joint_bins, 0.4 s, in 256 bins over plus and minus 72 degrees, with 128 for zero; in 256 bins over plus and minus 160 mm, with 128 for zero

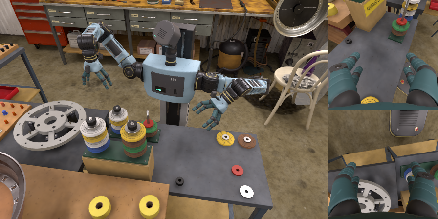R joints 13 136 16 108 -36 100 114, 329 -315 985, 0 0 -100, 0 100 0, 112, tips 19 -66 131, 19 66 131, -19 66 131, -19 -66 131. L joints 99 105 -67 134 -50 67 -112, 363 239 924, 43 -64 -64, -83 -56 0, 99, tips 19 57 131, 19 -58 131, -19 -57 131, -19 57 131. Torso joints 440. Base. Camera 1088 274 1610, -71 -21 -67, -29 96 1

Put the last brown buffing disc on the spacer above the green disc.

128 128 128 128 128 128 128 255 128 128 128 128 128 128 128 128 128 128 128 128 130 151 117 116 132 138 102 226 128 128 128 128 128 128 128 128 128 128 128 128 128 128 128 128
